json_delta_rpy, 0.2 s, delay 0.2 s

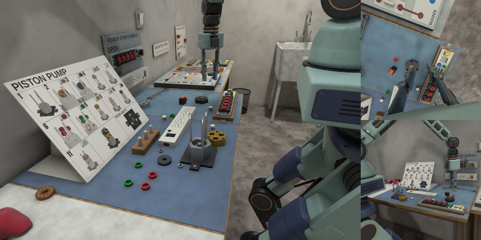R 436 -357 117, 0 1 -100, -75 -66 0, 39. Base. Camera 158 589 368, 37 -82 -44, -92 -40 -3

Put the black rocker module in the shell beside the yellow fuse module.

{"arm": {"position": {"x": 19.2, "y": 18.8, "z": 0.6}, "rotation": {"roll": -0.1, "pitch": 0.1, "yaw": 8.0}}}
